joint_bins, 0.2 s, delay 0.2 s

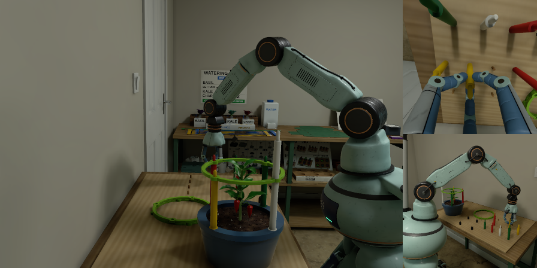R joints 37 44 86 7 44 -108, 435 -350 848, 0 0 -100, 41 91 0, 11, tips 0 -13 145, 12 7 145, -12 7 145. Torso joints 272. Base. Camera 458 1079 1257, 2 -98 -19, -100 -3 2

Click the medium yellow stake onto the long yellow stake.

128 123 129 127 132 128 0 128 128 128 127 127 127 128 128 128 128 128 128 128
